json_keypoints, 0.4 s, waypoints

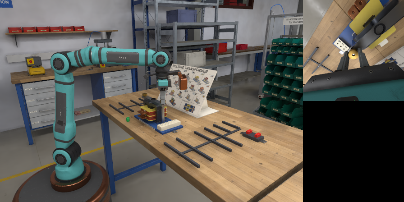R 379 -550 145, 0 1 -100, 73 69 0, 27. Base. Camera -443 -1233 495, 70 65 -31, 67 -74 -3
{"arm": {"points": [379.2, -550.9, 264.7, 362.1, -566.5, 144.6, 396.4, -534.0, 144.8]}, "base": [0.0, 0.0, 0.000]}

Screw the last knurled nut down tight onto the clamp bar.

{"arm": {"points": [380.6, -551.9, 265.2, 370.4, -549.5, 145.2, 389.8, -555.1, 145.2]}, "base": [0.0, -0.2, 0.000]}
